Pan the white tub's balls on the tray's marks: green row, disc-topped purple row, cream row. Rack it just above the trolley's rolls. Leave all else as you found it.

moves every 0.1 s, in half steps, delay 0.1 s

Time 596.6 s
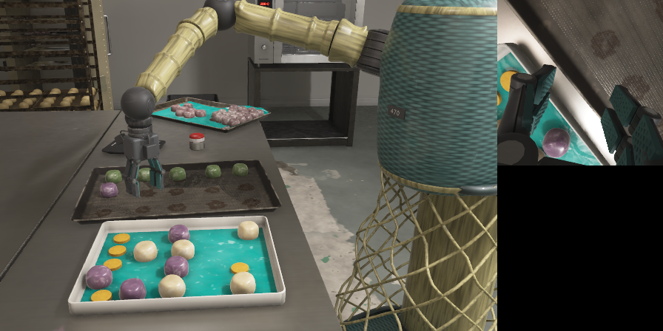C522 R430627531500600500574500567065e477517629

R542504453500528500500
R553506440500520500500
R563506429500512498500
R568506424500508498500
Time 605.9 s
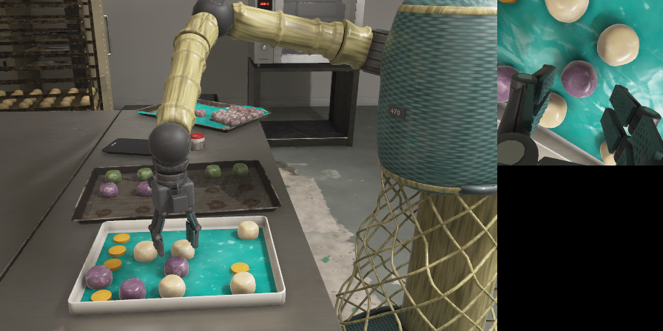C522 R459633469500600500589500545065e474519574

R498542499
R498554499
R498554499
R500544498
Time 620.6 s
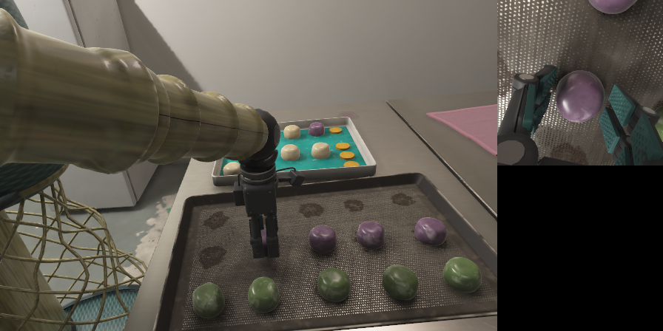C528 R497611379500600500496500400063e452496284

R501488502
R501474504
R503448507
R506426517
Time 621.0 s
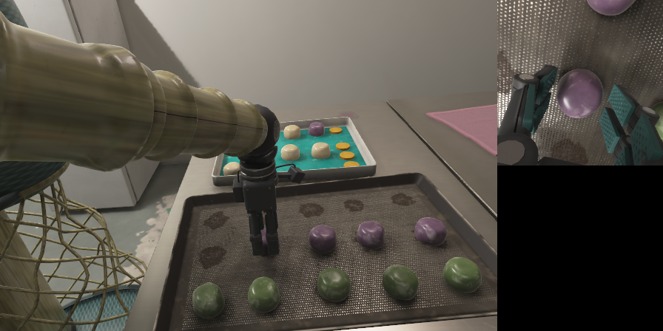C528 R497607379500600500496500400063e450495283

R516430543
R528448573e549462550
R538472595e572460575
R539490603e579468590
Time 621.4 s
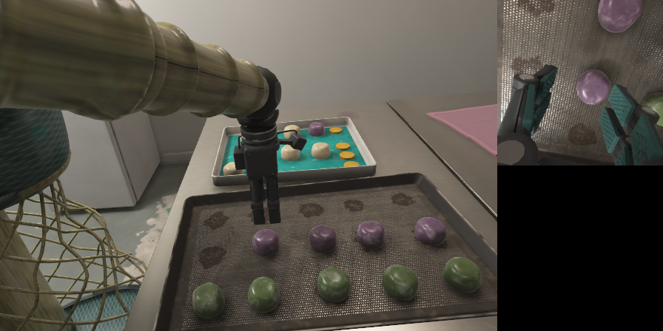C528 R502593390500600500496500400063e459487292

R539496603
R540498605
R540498605
R540500605
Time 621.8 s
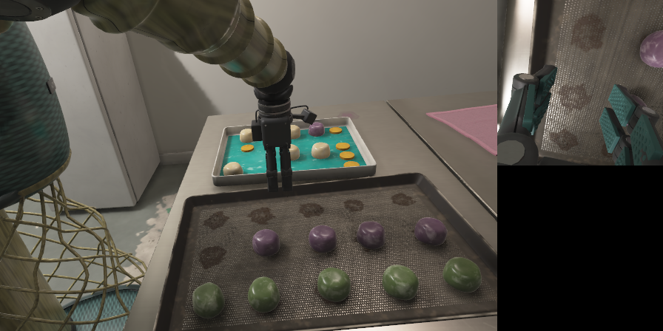C528 R510592412500600500497500400063e475482314

R540500605
R537502603
R540502605
R539504603
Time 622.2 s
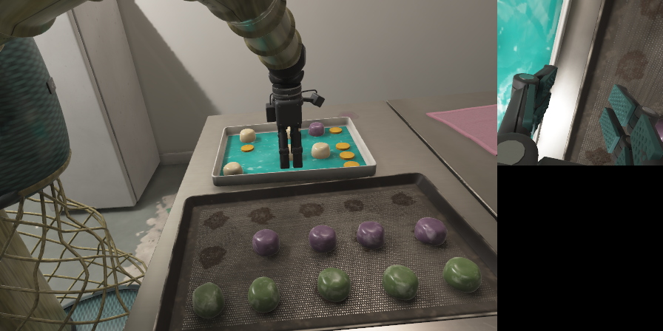C528 R518592435500600500497500400063e485480336

R539502603
R539502603
R542502604
R541504602
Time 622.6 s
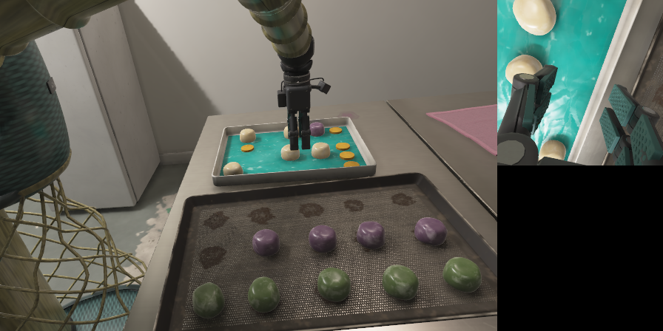C528 R526592457499600500497500400063e492482358

R541502602
R539504603
R539504603
R539506603
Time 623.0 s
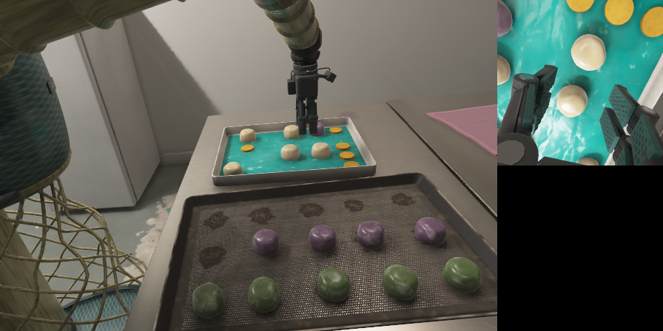C528 R534592479499600500497500400063e495487380

R542508604
R541510602
R540512594
R533516581
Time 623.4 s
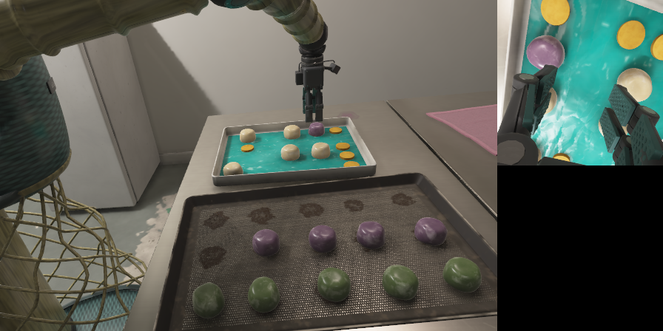C528 R542593501499600500497500400063e495495402

R522522552
R513524523
R508518503
R504508500
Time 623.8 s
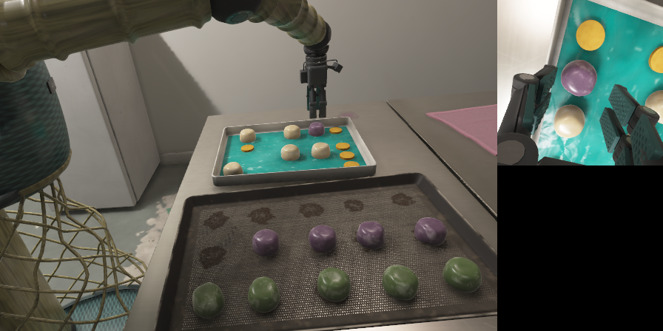C528 R546597511499600500496500400063e494500410

hold
hold
R501512502
R502524499
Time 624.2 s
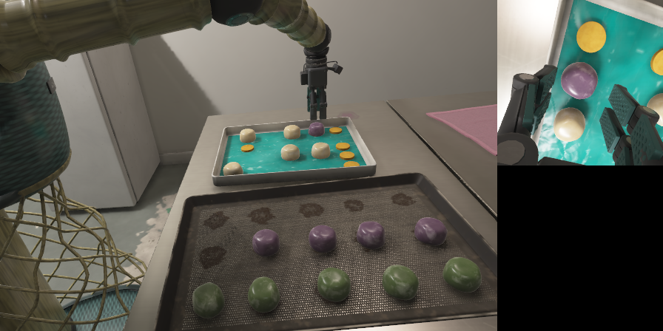C528 R546597511500600500497500400063e494500411

R500542500
R501554502
R501554502
R501544502
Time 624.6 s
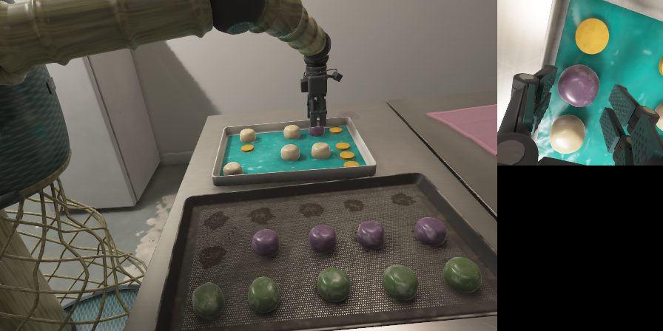C528 R546606510500600500496500400063e494506412

R499532503
R499522503
R501510504
hold
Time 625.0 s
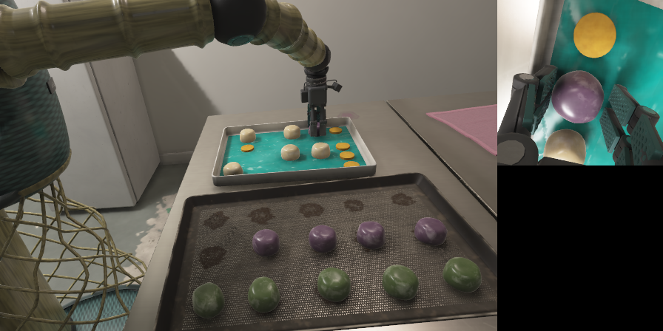C528 R546612511500600500496500400063e494509413

hold
R501502502500500500487
hold
hold
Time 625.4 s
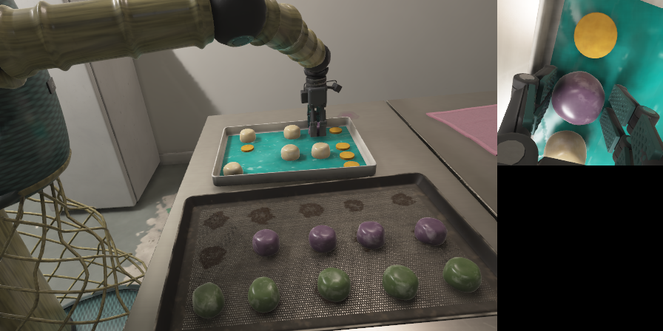C528 R546612511500600500497500400054e494509413

hold
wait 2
R503490501
R503472501
R499444496
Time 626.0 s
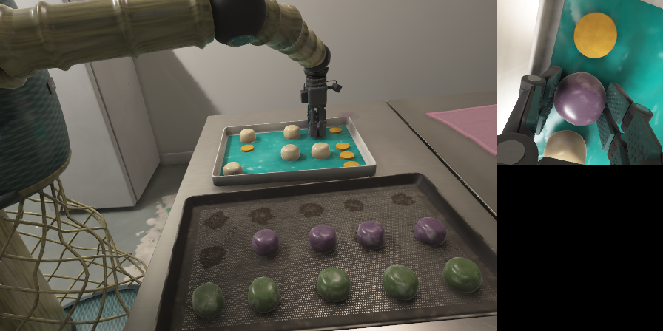C528 R546611510500600500496500400053e494507412

R490426485
R474436454
R459462426
R450484408
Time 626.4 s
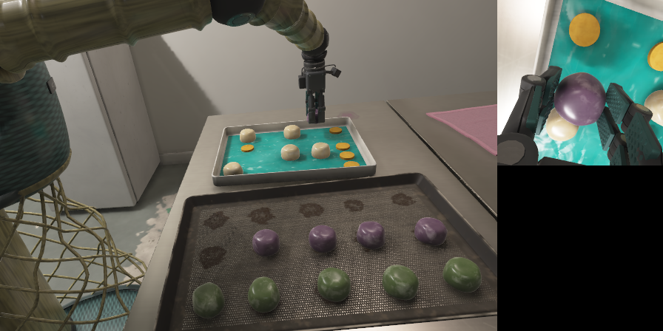C528 R542597504501600500497500400053e495495398

R446492403
R444498404
R445500406e493466402
R444500404e489468404
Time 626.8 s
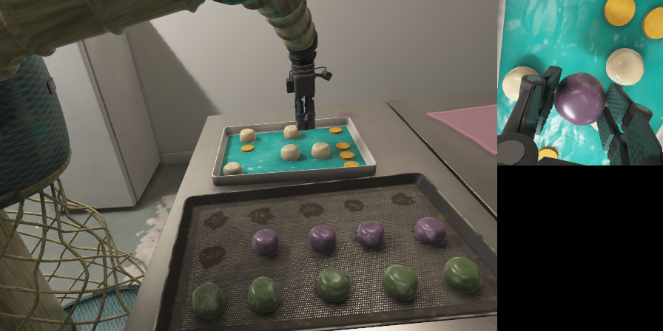C528 R530595483501600501497501400053e495487376

R444502404e485472405
R446502403
R446502403
R444502404
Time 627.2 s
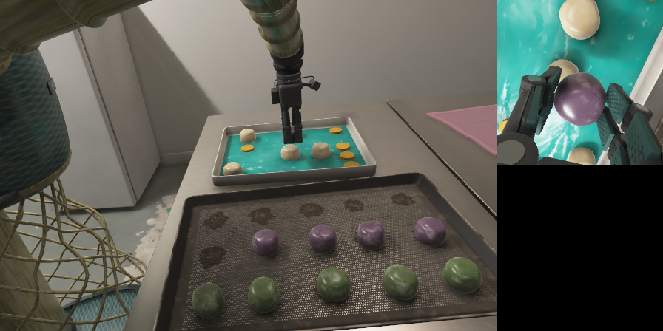C528 R518595462501600501497501400053e491481355

R443504402
R444504404
R446504403
R446502403
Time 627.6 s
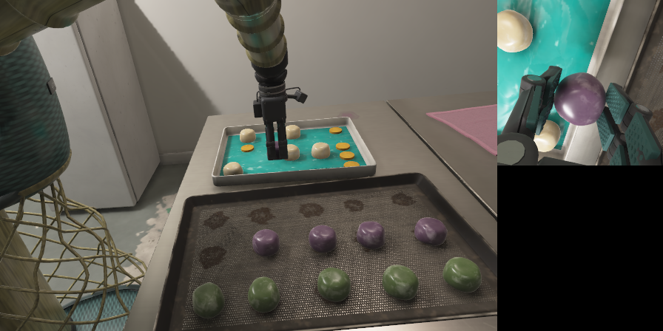C528 R506595441501600501497501400053e484479334

R444502404
R444504404e449508400
R446504403e442520394
R446504403
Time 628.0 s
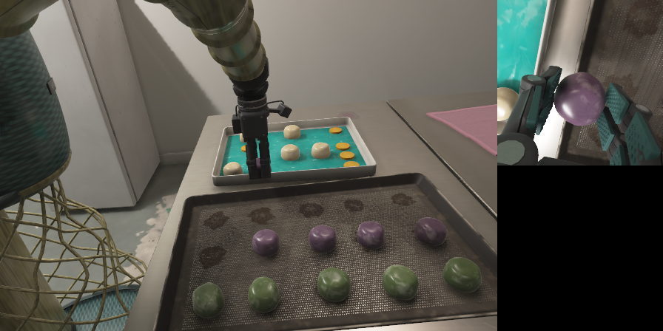C528 R494595419501600501497501400053e473481312

R446504403
R444506404
R444506404
R447508405
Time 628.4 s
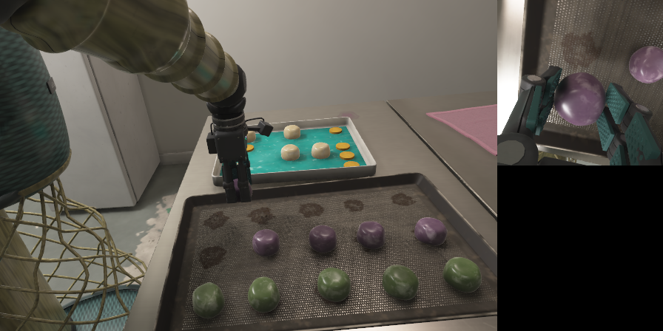C528 R482595398501600501497501400053e456487289

R447512407
R455534421
R464558439
R480568465
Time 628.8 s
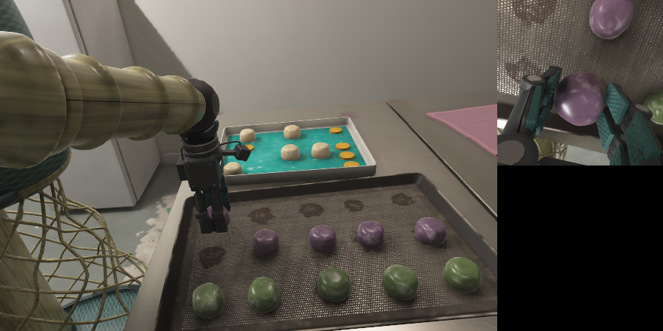C528 R472600380501600501497501400053e437500272

R493562488e505516502
R499544498e514506510
R501528502e508504503
R501512502
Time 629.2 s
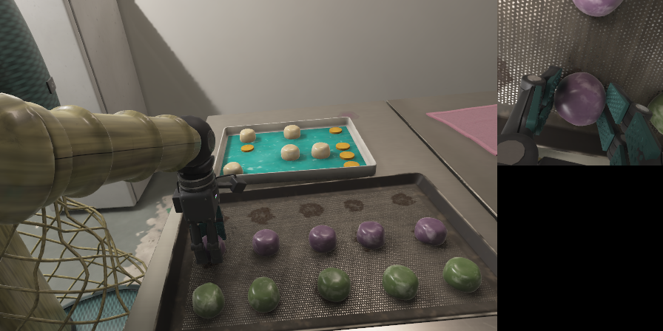C528 R470612376500600500497500400053e439501273

hold
hold
hold
hold
R501502502500500500511
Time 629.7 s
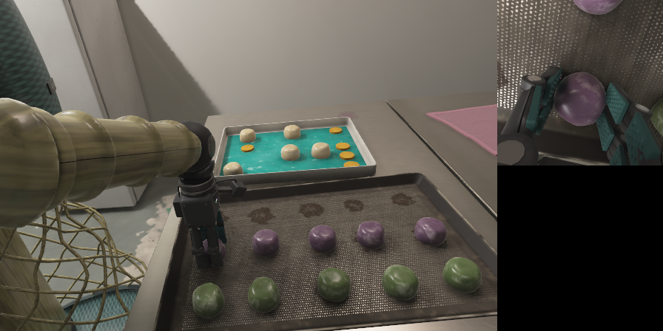C528 R470612376500600500496500400053e439502273

hold
R501500502
hold
R501494502
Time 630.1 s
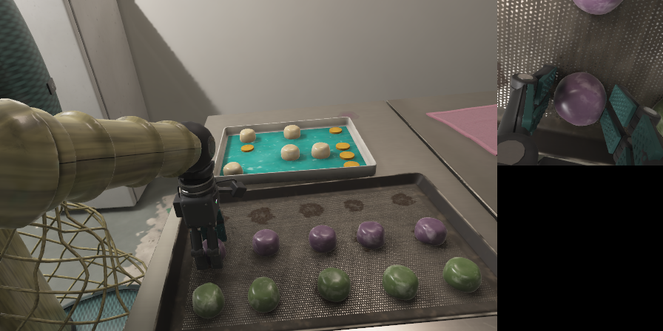C528 R470612376500600500496500400064e438502273

R501484502
R504464505
R505436509
R515426522
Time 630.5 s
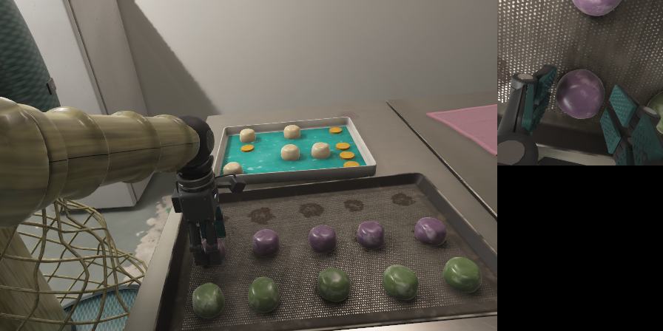C528 R470608376500600500497500400064e437502272

R530434546
R548454569
R561476586e600434588
R565490591e599444597
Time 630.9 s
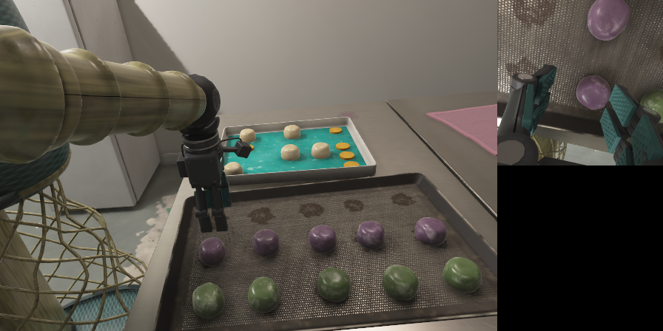C528 R476594385501600500497500400064e444493278

R563496592e591456598
R563498592
R563500592
R565502591500500500497
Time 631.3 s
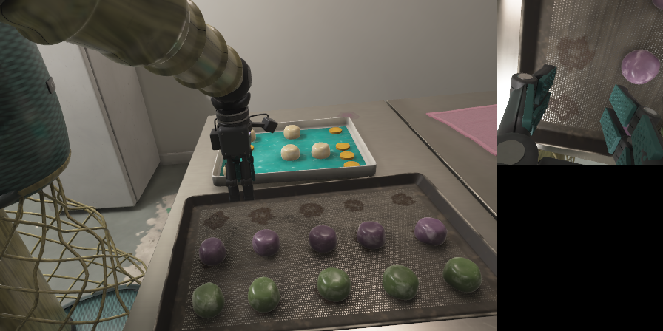C528 R491592407500600500497500400064e468480306

R565500591
R565502591502500499497
R565502591
R565502591e542504589
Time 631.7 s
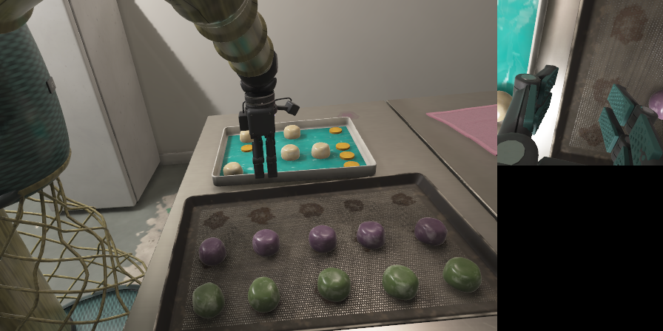C528 R504592427499600500497500400060e481477327

R565502591e538512584
R564504589
R565502591501500497497
R565502591501500497496
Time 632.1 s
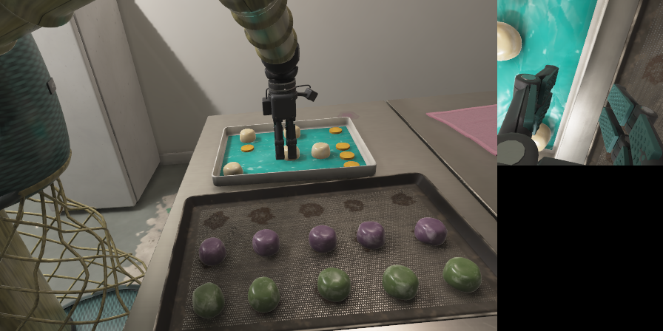C528 R517592446499600500497500400058e489480347

R565504591
R567504590
R566504588
R564504589499500498497
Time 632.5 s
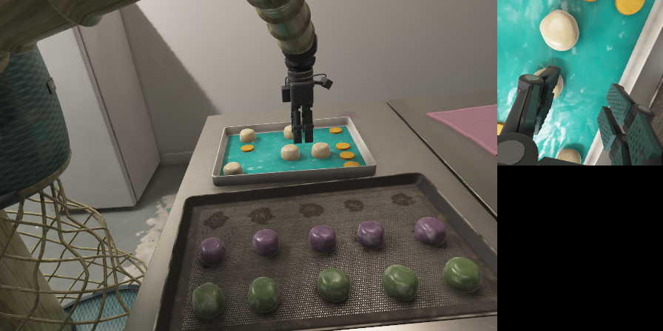C528 R529592463499600500497500400056e493483362

R565504591
R565504591
R567506590
R566508588
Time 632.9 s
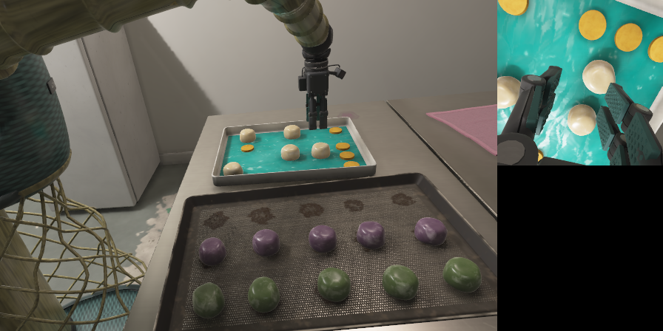C528 R542592483499600500497500400053e495489383

R566508588
R564512585
R560516578
R547520561
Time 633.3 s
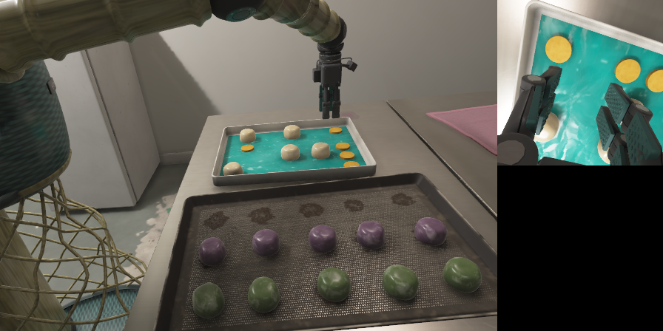C528 R557594504499600500497500400053e494502412

R530524534
R515522511
R508514499
hold
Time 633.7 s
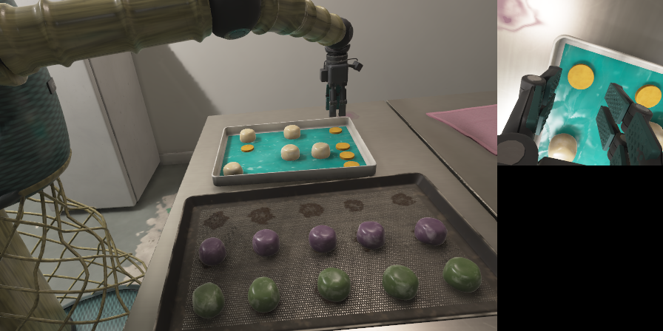C528 R561597511499600500497500400053e492507419

hold
hold
hold
hold
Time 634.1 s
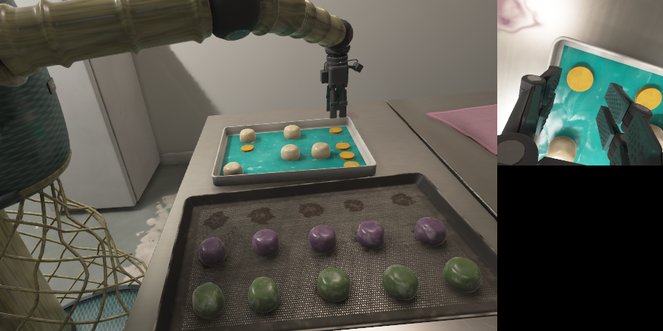C528 R562598511500600500497500400053e492507419

R503504501
R503504501
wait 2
R503512501
R503524501
R501544502
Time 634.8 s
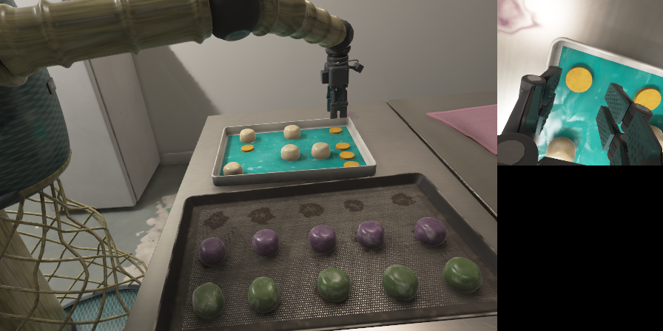C528 R562599510500600500497500400053e492509420

R501556502
R499558503
R501546504
R501532502
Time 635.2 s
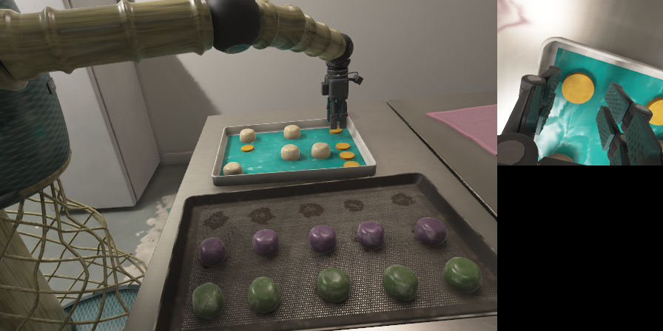C528 R562609510500600500497500400053e491514421

R500522500
R503510501
R503506501
hold
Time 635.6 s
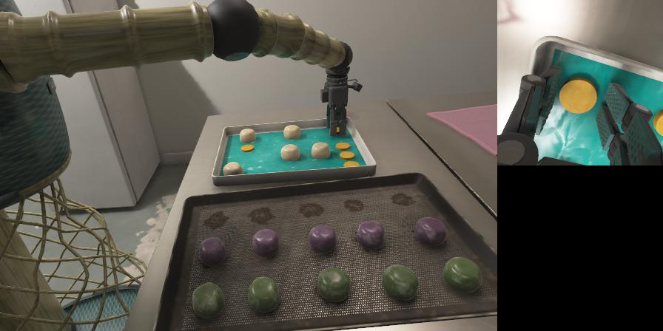C528 R562613511500600500497500400053e491518422

R501502502500500500483
hold
hold
hold
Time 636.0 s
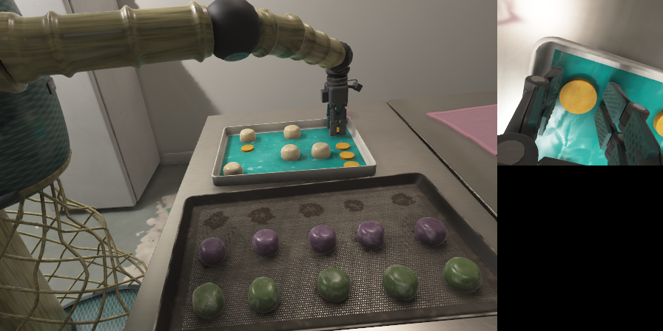C528 R562613510500600500497500400039e491517422

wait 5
R500504504
hold
hold
hold
R501490502
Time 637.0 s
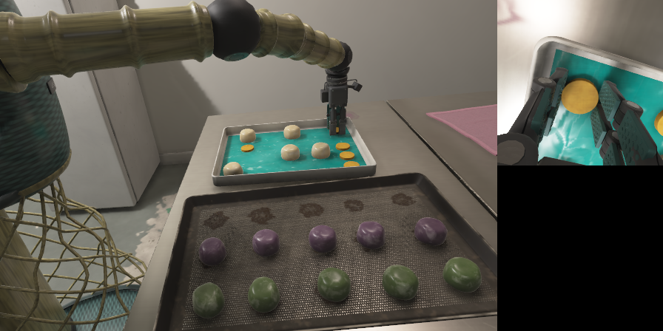C528 R562613511500600500497500400039e491517422

R503472501
R503442497
R501424487
R506430455e516438447
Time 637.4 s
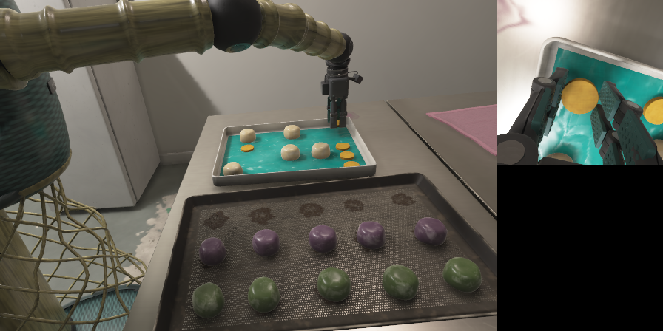C528 R562602509501600500497500400039e492510418

R511450423
R514472403
R515490394
R515500389
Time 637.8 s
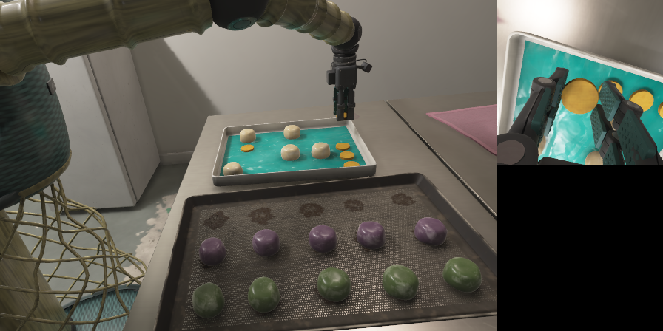C528 R565594490501600500497500400039e496500398

R516500391
R514500392
R514500390
R516500391
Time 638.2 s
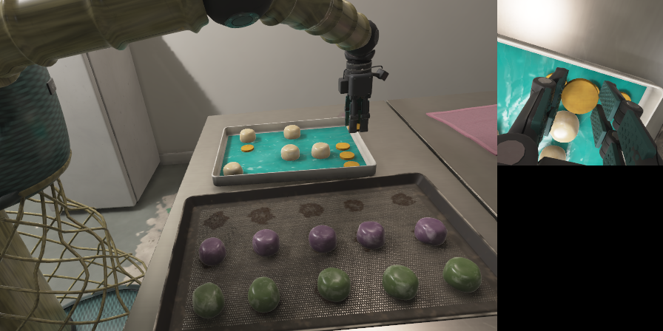C528 R568594465501600500497500400039e496497377

R516502391e492486417
R514504392
R514502392
R514502390
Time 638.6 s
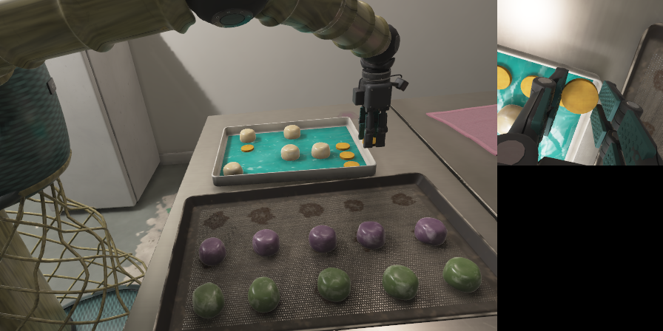C528 R571594441500600500497500400039e494494359

R514502392
R514502392
R514502392
R516504391
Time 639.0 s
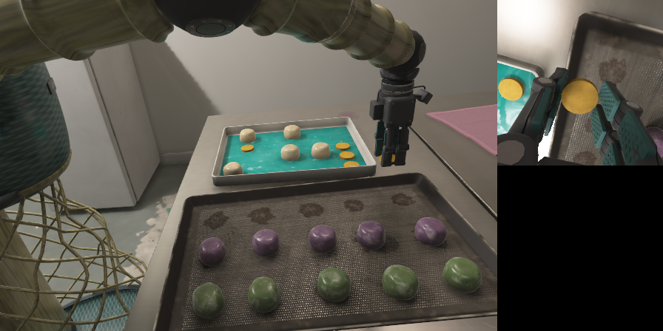C528 R574594417500600500497500400039e490494342

R516504391
R516506391
R514508392
R513512394
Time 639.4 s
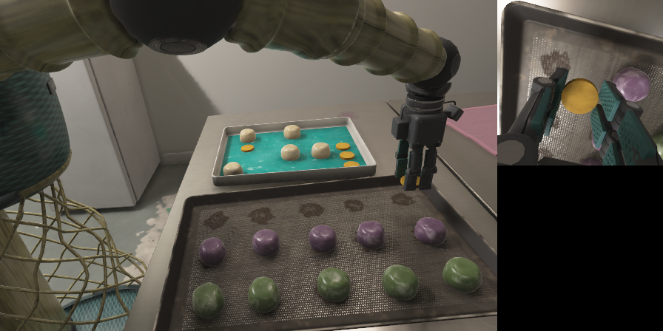C528 R577595393500600500497500400039e485496328

R512518403
R510536436
R505550473
R503544497
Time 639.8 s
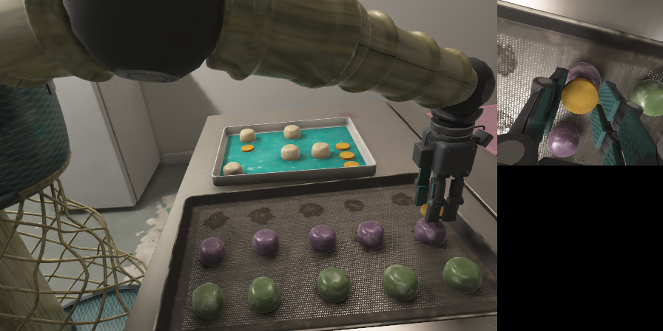C528 R579602378500600500497500400039e482500322

R501528504
R501510502
hold
R501504502
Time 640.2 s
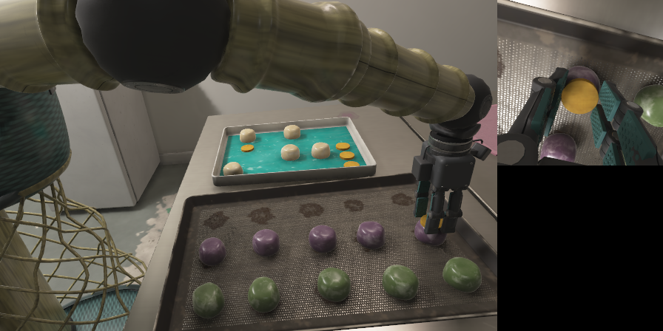C528 R579605378500600500497500400039e483501323

hold
R501504504500500500512
hold
hold
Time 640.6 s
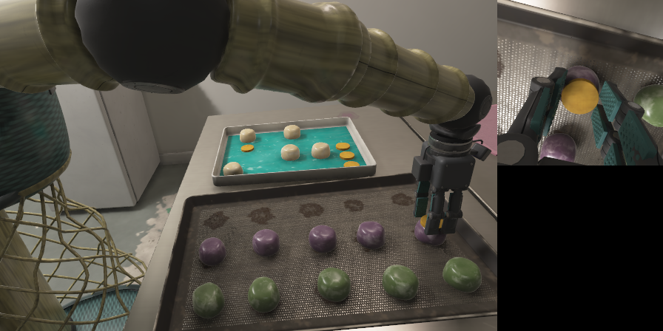C528 R579605378500600500497500400051e483501323

hold
R501498502
R501488502
R500474504
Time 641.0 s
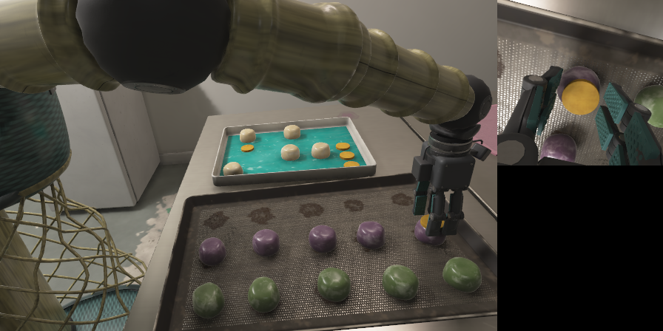C528 R579604378500600500497500400051e483501322

R494454513
R484442525500502500500
R464456550500506500500
R445480575499508503500
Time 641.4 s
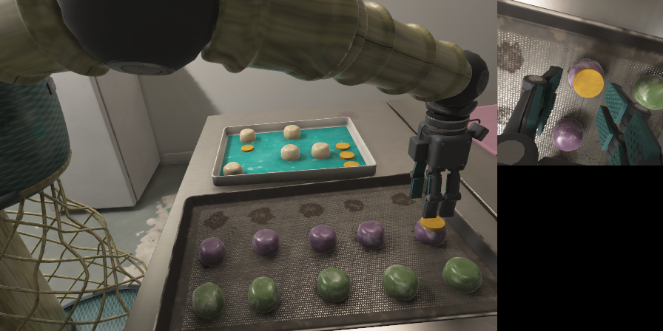C528 R575594384501600501495501400051e481495320

R437494586499506503500
R437498586500506500500
R435500583500510500500
R439498581501514502500
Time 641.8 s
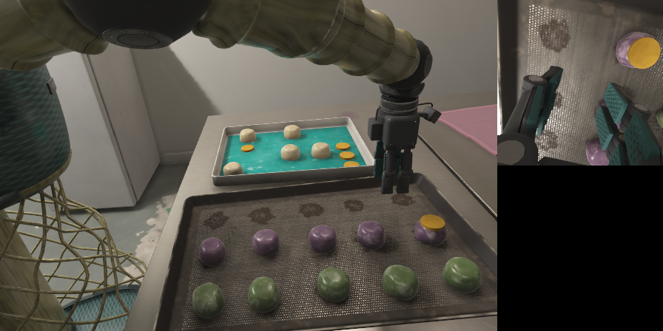C528 R561593401501600500489500401051e481491323

R441498580501522502500
R444500577501530502500
R442500578501532502500
R438500584501530502500
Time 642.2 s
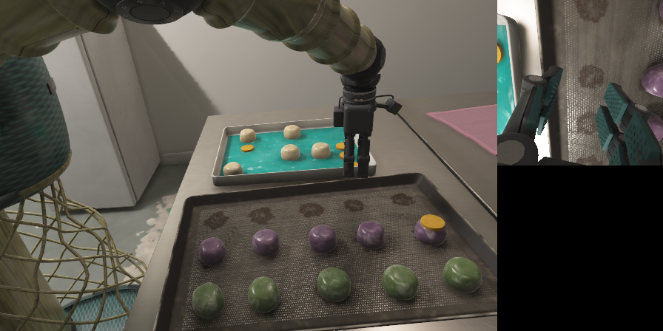C528 R547592418500600500469500405051e483487328

R435502587500530500500
R437504586500528500500
R436502584501528502500
R437502586501528502500
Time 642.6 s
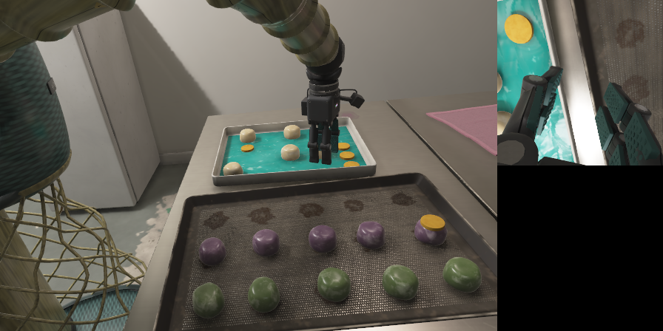C528 R533592436500600500449500414051e487483338

R437502586501528502500
R437502586501528502500
R436500584500530500500
R437500582500532500500
